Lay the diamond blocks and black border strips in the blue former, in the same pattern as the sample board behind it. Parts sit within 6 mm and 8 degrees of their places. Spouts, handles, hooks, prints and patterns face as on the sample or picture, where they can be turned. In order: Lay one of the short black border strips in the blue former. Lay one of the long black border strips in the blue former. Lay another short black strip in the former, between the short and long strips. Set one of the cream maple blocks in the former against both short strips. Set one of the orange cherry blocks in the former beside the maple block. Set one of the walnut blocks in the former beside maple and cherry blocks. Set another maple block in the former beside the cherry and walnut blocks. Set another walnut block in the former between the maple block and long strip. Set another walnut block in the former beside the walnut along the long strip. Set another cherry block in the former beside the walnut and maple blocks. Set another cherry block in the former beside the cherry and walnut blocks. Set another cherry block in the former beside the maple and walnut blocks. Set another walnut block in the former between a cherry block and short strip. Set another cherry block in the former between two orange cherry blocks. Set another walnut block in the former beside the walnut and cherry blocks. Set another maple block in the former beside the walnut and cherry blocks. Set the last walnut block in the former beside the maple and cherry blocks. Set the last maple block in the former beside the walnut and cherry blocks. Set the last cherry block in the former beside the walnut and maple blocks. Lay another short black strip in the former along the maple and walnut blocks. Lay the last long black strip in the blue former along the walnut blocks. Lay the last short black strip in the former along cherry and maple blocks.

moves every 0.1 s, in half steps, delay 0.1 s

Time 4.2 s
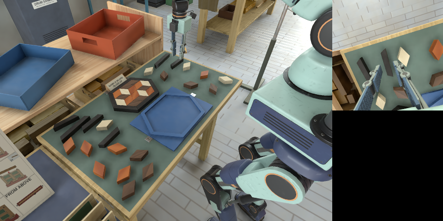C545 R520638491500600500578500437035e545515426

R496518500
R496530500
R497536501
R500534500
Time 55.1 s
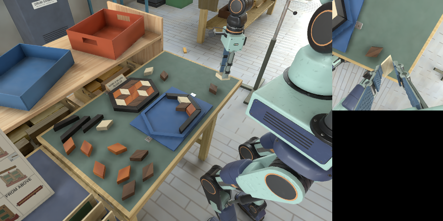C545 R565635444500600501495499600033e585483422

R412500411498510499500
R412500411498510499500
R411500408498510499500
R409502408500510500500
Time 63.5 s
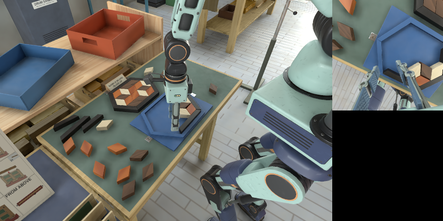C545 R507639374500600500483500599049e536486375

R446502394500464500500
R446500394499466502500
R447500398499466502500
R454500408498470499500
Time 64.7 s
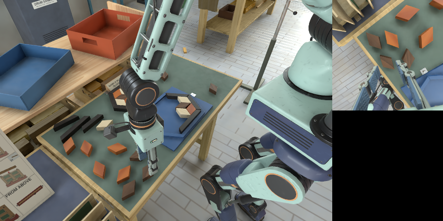C545 R489639338500600500446500584049e529493356

R497520497
R499530497500498500500
R499532497
R498526499
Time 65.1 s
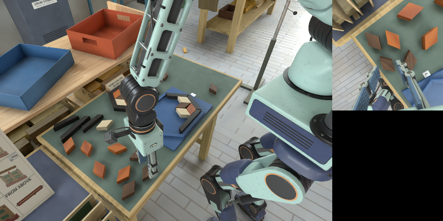C545 R488644337500600500445500583049e526497355

R500516500
R500508500
hold
hold
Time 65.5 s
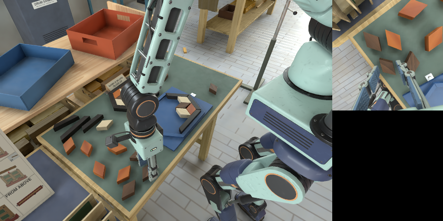C545 R488647337500600500445500583049e525499354

R502500501500500500481
hold
hold
hold
hold
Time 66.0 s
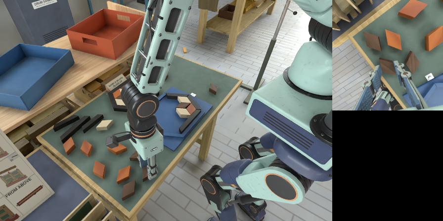C545 R488647337500600500445500583033e525499354

hold
R500500500500500500496
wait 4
R500490500
R499478502
R502460505500502500500
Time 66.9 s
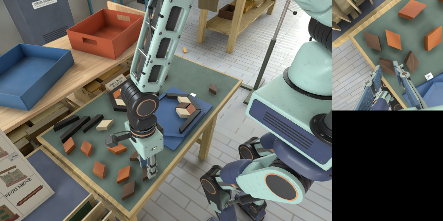C545 R489645337500600500445500583033e526497355

R506450513500504500500
R518456532500512500500
R531472554500520500500
R543488578500530500500
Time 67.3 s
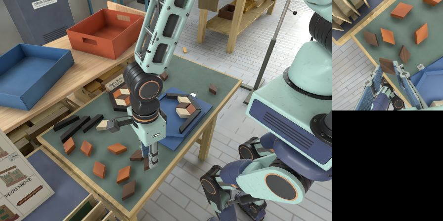C545 R492636344499600500452500588033e533489359

R554496595501538498500
R560500606499542497500
R560500608501542498500
R561502611501542498500
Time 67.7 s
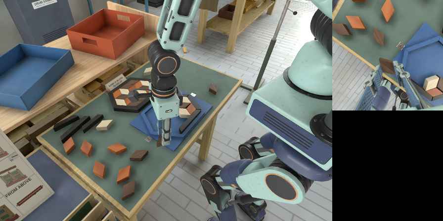C545 R505635366500600500481500598033e538484371

R558504606501540498500
R553508593500536500500
R545510579502532501500
R531510554503522499500
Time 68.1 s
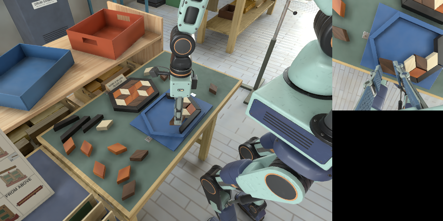C545 R516637387499600499508501600033e542483383

R518508532501512498500
R508504514
R501500503502502501500
hold
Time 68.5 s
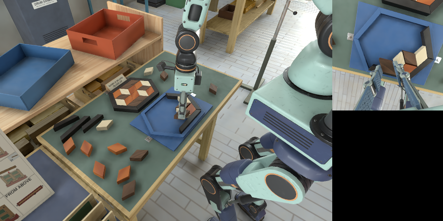C545 R519638391500600500514500599033e542483386

R500500500
hold
hold
R498504499
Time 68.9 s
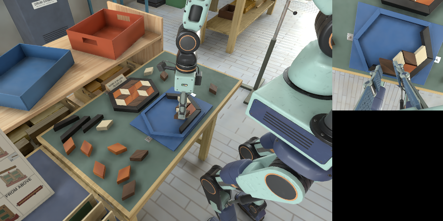C545 R519638391500600500514500599033e542483385

R498508499498500499500
R500512500
R502514501
R503512503
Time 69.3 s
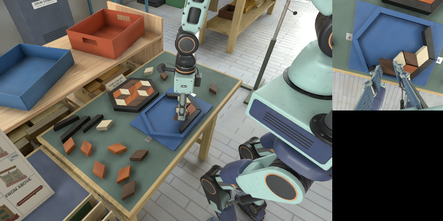C545 R519640391500600500514500599033e540485386

R507510505
R509512505
R507512503
R502510501
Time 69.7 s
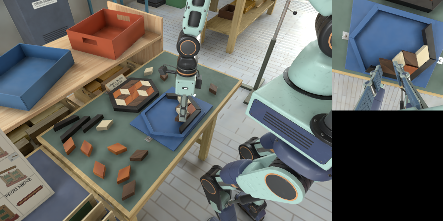C545 R520643392500600500514500599033e539487388

R498504499500500500510
R498502499500500500506
hold
hold
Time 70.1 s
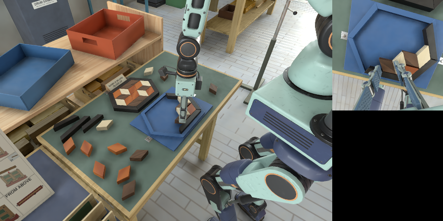C545 R520644392500600500514500599039e538488388

hold
hold
R500490500500498500500
R502480501500494500500
R510466502500482500500
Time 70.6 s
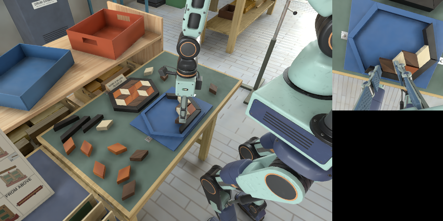C545 R520642392500600500513500599039e540486387

R516456504500470500500
R518462505500462500500
R520474503500458500500
R516488502500466500500
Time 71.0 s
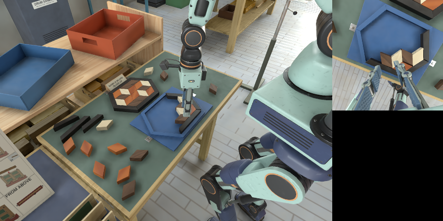C545 R523634393500600500490500599039e548480388

R512496502500478500500
R504500501500488500500
hold
hold
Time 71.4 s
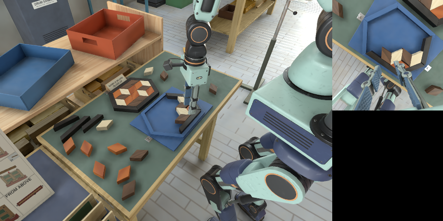C545 R525633393500600500475500597039e549479389

hold
B500501501
B500504503
B500509506
B500515509
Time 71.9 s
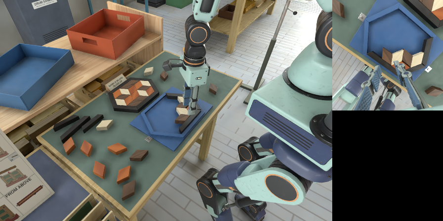C545 R524633391500600500474500597039e548479388

B500520512
B500523514
B500526516
B499530518
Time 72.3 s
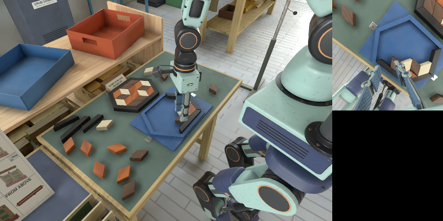C545 R515633382500600500470500595039e539479380

B499533520
B499535522
B499536523
B499537524
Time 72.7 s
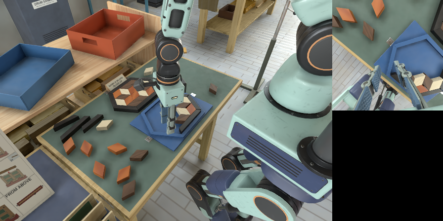C545 R502633367500600500464500593039e526479366

B500537524
B500536523
B499535522
B499534521
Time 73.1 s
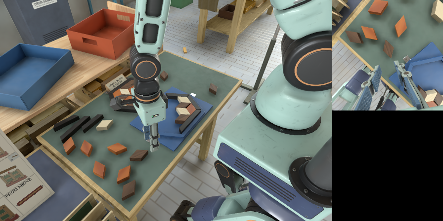C545 R489633349500600500458500591039e513479350

B499531519
B500528518
B500525516
B500521513
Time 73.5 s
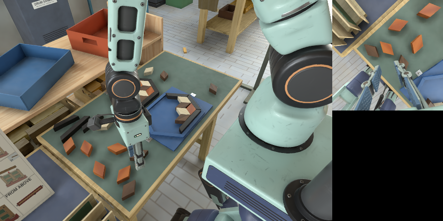C545 R479633335500600500453500588039e504479337

B500516510
B500512507
B500507504
hold
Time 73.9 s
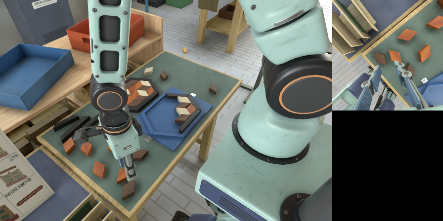C545 R475633329500600500451500587039e500479332

hold
R500518489
R500538477
R501546470
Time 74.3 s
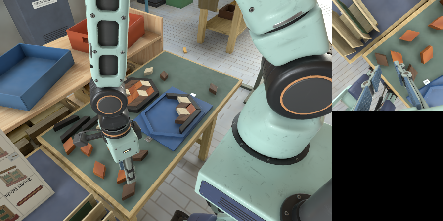C545 R476637327500600500451500587039e496482329

R500542472
R500534483
R500526496
R500518500
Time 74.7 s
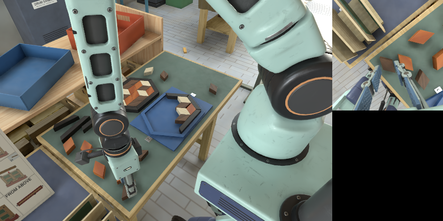C545 R475645323500600500451500587039e489488324

R502512501
R500506500
hold
hold
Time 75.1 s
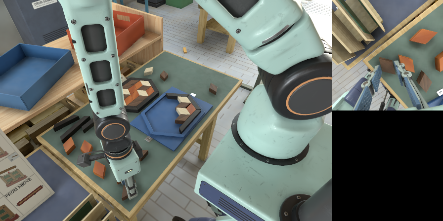C545 R476647323500600500451500587039e488490324

R500500500500500500491
hold
hold
hold
hold
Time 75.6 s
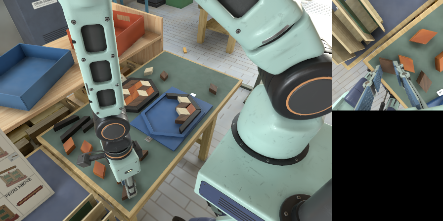C545 R476647323500600500451500587033e488490324

R500500500500500500496
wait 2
R500490500
R500478500
R502460505
R505448515500504500500
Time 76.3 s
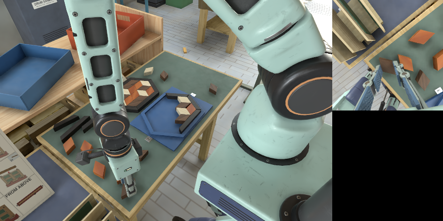C545 R476642323500600500451500587033e491486325

R513454533500510500500
R523472553500516500500
R533488577500522500500
R542496593500528500500
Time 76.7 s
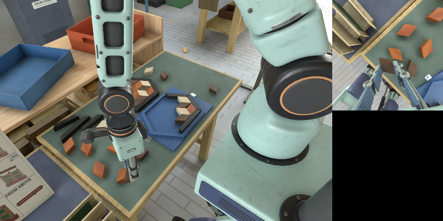C545 R480635334500600500461500592033e500479334

R551500603501530498500
R557500605501532498500
R562500603500532500500
R564500601502532501500
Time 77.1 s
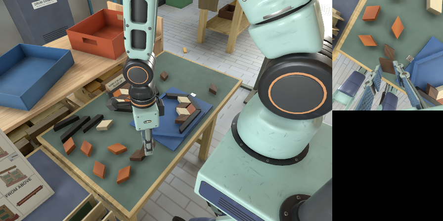C545 R493635356500600499483501599033e509479352

R569502599503532499500
R569504595501532498500
R564508580500528500500
R556510566503524499500
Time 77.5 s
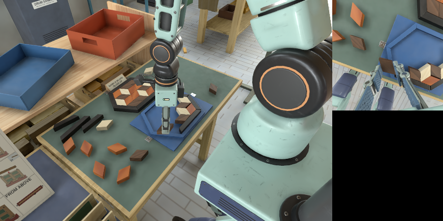C545 R508636376500600499506501600033e522480367

R538508542503516499500
R521506525501508498500
R510502512
R503500503
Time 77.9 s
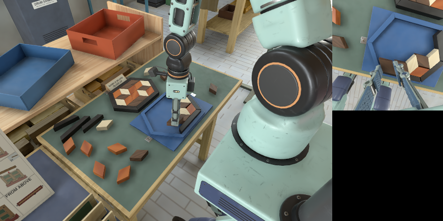C545 R514638383500600500514500599033e526481371

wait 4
R498500499
hold
R498500499
hold
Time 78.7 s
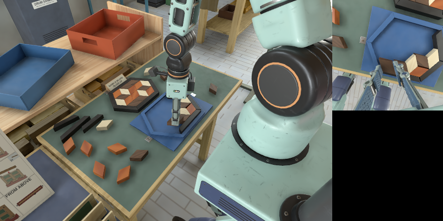C545 R513637383501600500514500599033e525481371

hold
R502502501
R505504504
R503506503
R502508501
R501512498
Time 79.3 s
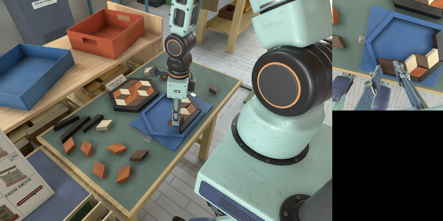C545 R514638383500600500514500599033e525482372

R500514500
R503512503
R507510505
R509512505501500503500
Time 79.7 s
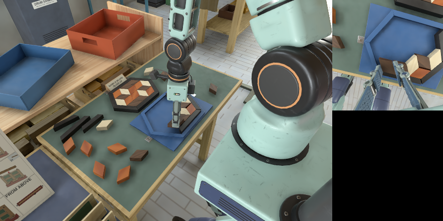C545 R514641383501600500514500599033e523485374

R505514504
R502510501500500500500
R498504499501500498510
R498502499500500500506
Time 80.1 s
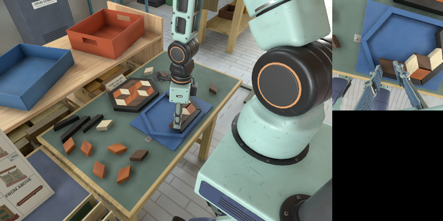C545 R515644384500600500514500599033e522486375

hold
hold
hold
hold
